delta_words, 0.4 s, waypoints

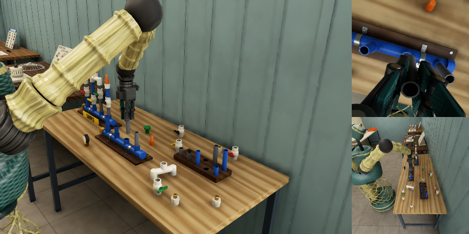R -218 529 1355, 1 100 0, 66 0 -75, 16. Base. Camera 720, 1 36 93, 100 -3 0

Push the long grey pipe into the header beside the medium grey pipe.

R left 6 down 9 away 1 tipaway 0 close 16 B500500500
